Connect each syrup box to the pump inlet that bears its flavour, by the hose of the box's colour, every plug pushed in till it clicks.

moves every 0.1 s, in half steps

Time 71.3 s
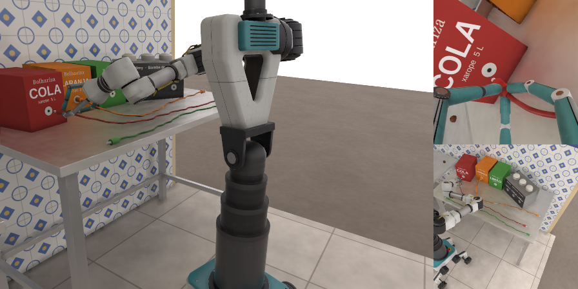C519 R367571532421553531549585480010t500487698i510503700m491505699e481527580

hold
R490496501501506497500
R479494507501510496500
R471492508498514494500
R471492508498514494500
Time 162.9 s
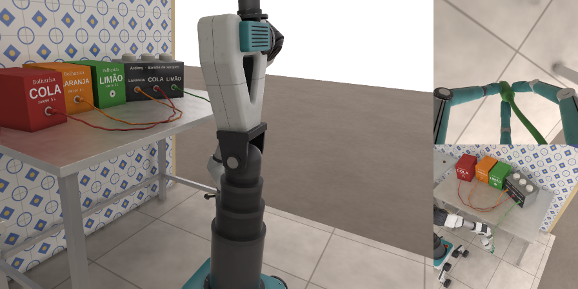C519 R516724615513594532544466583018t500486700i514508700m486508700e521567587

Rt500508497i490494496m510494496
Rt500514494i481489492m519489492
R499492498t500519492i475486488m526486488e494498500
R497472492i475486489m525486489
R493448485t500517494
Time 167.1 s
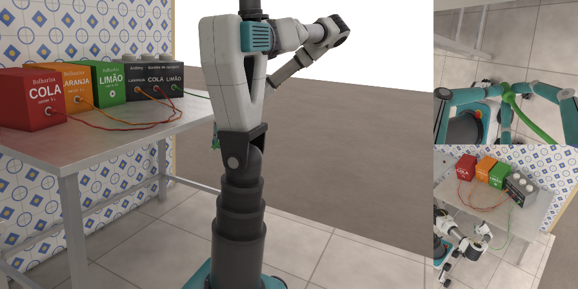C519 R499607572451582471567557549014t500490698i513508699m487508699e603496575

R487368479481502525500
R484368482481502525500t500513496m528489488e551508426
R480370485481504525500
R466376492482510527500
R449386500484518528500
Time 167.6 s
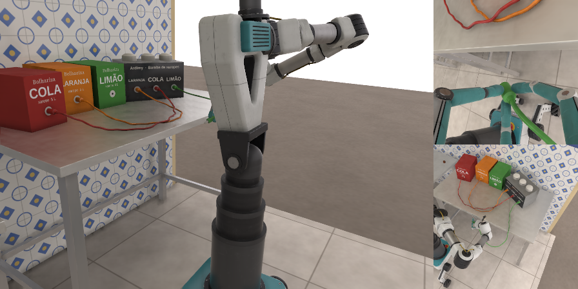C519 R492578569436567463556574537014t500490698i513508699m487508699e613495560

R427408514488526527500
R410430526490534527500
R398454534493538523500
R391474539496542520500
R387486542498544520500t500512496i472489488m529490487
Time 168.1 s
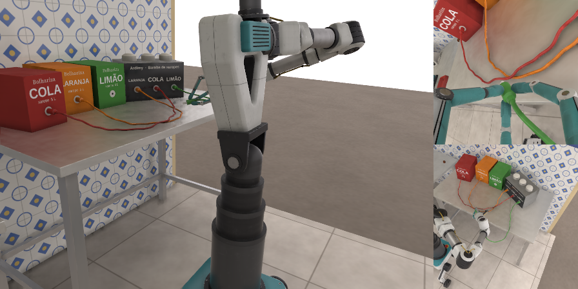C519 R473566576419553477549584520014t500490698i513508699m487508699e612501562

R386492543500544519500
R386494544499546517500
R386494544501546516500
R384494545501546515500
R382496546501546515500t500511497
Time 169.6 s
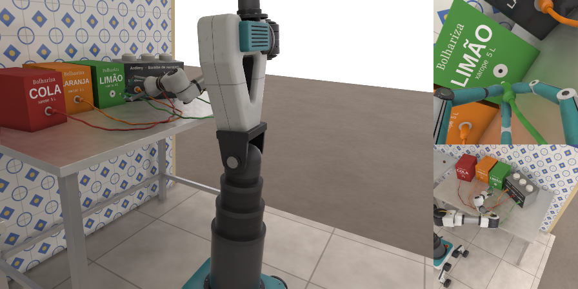C519 R396570616418531548527595485014t500490699i513508699m487508699e536514609

R462510519
R484504508
hold
hold
R501496497t500509497m530491487
hold
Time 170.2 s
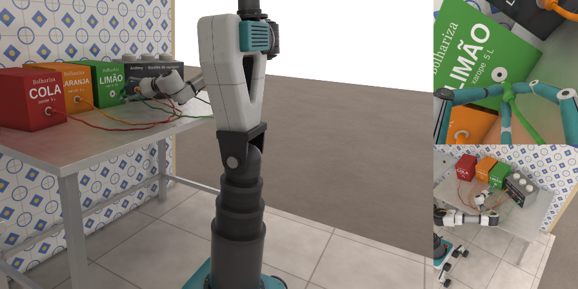C519 R392572618418531549526595484014t500490699i513508699m487508699e531515609

hold
hold
hold
hold
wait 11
Rt500508497i470491487
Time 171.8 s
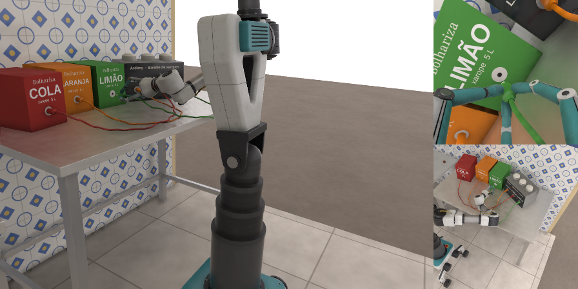C519 R393571618418531549526595484014t500490699i513508699m487508699e531515609

hold
hold
hold
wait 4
R495496504503500503500
R489496510504498507500
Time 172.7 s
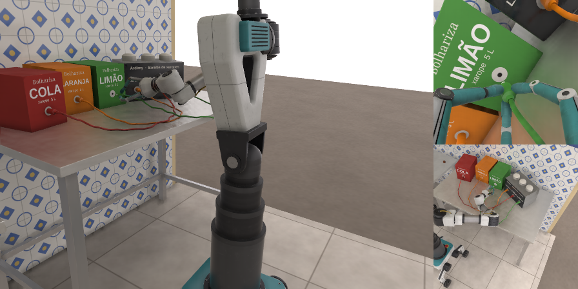C519 R392571619418530549526595485014t500490698i512509699m487508699e531516609

R482496516505498509500e489504499
R480496517505498509500
R481498513
R482500508
R482500504
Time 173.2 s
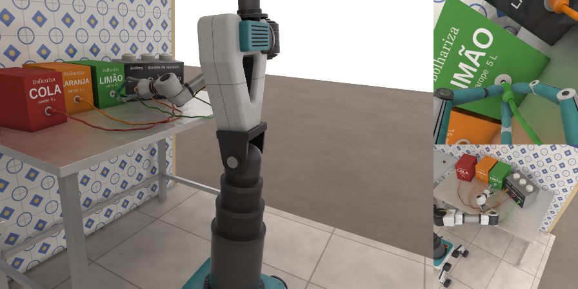C519 R388571622416525549521597488014t500490698i512509699m487508699e528517609

R482500504
R484498503
R487496504
hold
R494496502
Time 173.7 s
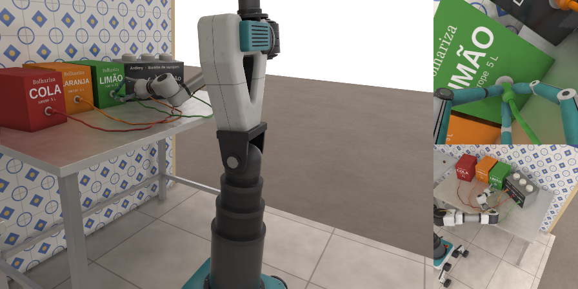C519 R385572623416525549521597488014t500491698i512509699m487509699e526517609

hold
hold
hold
R494496502
R489496504
R485496507
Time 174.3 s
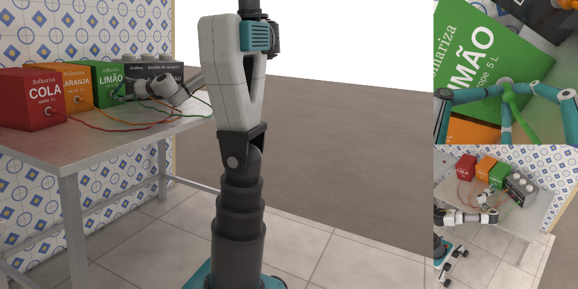C519 R384572624416525549521597488014t500491698i512509699m487509699e525517609

R484496508
R482494508
R482494508
R484494508
hold
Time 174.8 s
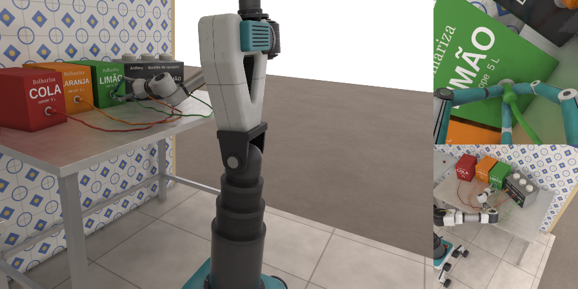C519 R383571625416525549522597488014t500491698i512510699m488509699e524517609

R491496503
R494496500
R497498499
R499498498
hold
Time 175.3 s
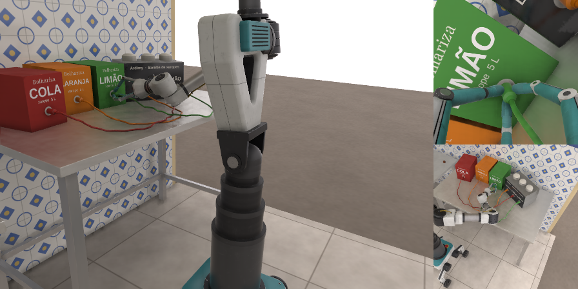C519 R383572625416525549521597488014t500491698i512510699m488509699e524517609

hold
R499496496
R501496496
R503496495
R504496494
hold
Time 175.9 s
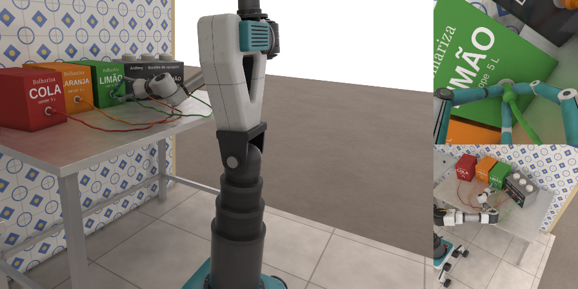C519 R383572625416525549521597488014t500491698i513509699m488509699e524517609

hold
R503496495t500506498i477492491m523492491
R501496496t500502500i492497498m508498498
Rt500499500i501500500m499500500
R506492494t500499500i501501500m499501500
R526472483t500498500i501501500m499501500
R551446468t500500499i498500500m501500500
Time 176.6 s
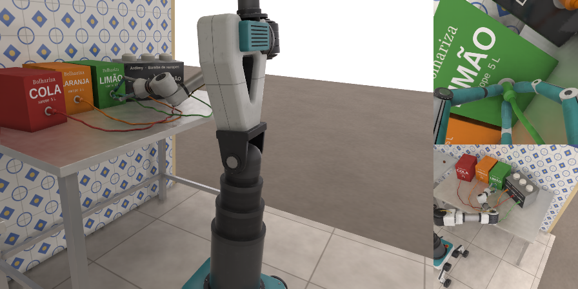C519 R384571624416525549521597488019t500489698i516511700m485510700e526517609

R568418458t500497499i500501499m499501499e573466503
R573400452t500489501i507503500m493503500e580462501
R568388456t500482502i513506500m487506500e579462497
R563380460t500480501i516507500m484508500
R557374462t500481500i516508500m484509500
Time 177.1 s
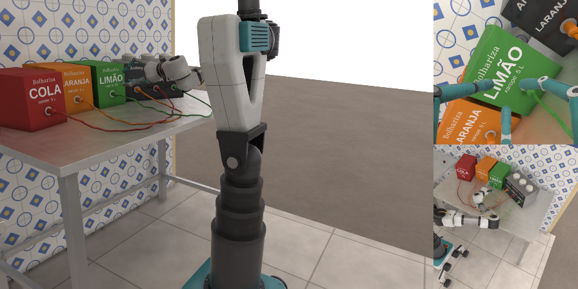C519 R399550615416525549521597488048t500470699i527516699m474516699e542509609

R553376463501502502500t500482500i516508500m484509500
R548388467t500483500i516509500m484508500
R541406471t500483500i516509500m485508500
R527440480t500486500i512507500m488507500
R513468489i506503500m494504500
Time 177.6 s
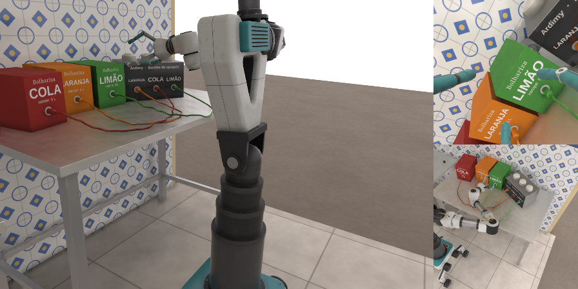C519 R409528609416524549521597487105t500442699i551530700m449529699e553505607

Ri502501500
hold
hold
hold
hold
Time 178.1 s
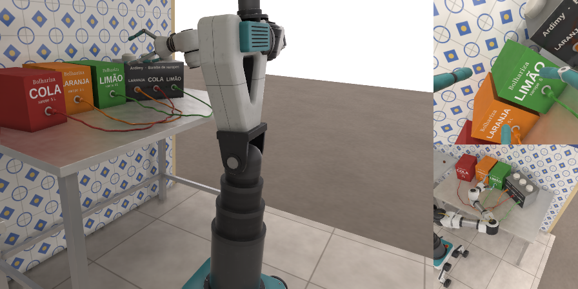C519 R409527609417524549521597488109t500439699i553531700m447531699e553505607

hold
hold
hold
hold
hold
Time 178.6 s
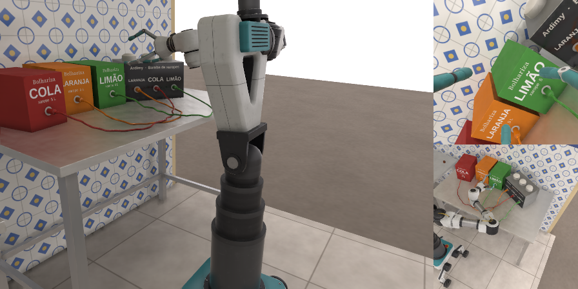C519 R409527609417524550521597488109t500439699i553531700m447531699e553505607

done
